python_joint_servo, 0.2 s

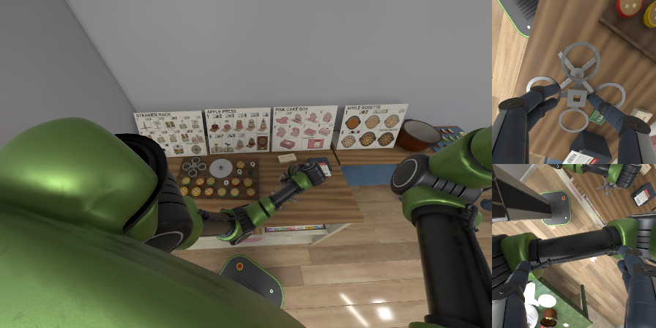R joints -4 76 129 -3 115 2, 274 -203 1500, 0 0 -100, 100 0 0, 126, tips 0 -75 146, 12 74 147, -12 74 147. L joints -26 18 90 -40 -98 -107, 561 68 947, 0 0 -100, 55 83 0, 46, tips 0 31 145, 12 -31 147, -12 -32 147. Torso joints 709. Base. Head 33 54. Camera 96 39 1706, 49 32 -81, 54 -84 0
right.servo_j([-0.069, 1.329, 2.256, -0.048, 2.001, 0.033])
right.gripper.move(0.126)
right.move_thumb(0.000, -0.075, 0.146)
right.move_index(0.012, 0.074, 0.147)
right.move_middle(-0.012, 0.074, 0.147)
left.servo_j([-0.451, 0.306, 1.568, -0.705, -1.715, -1.865])
left.gripper.move(0.046)
left.move_thumb(0.000, 0.031, 0.145)
left.move_index(0.012, -0.031, 0.147)
left.move_middle(-0.012, -0.032, 0.147)
torso.move(0.709)
base.move(0.000, 0.000, 0.000)
head.move(0.576, 0.942)

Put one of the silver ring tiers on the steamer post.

left.servo_j([-0.443, 0.294, 1.578, -0.699, -1.710, -1.857])
left.gripper.move(0.031)
left.move_thumb(0.000, 0.019, 0.143)
left.move_index(0.012, -0.021, 0.145)
left.move_middle(-0.012, -0.022, 0.145)
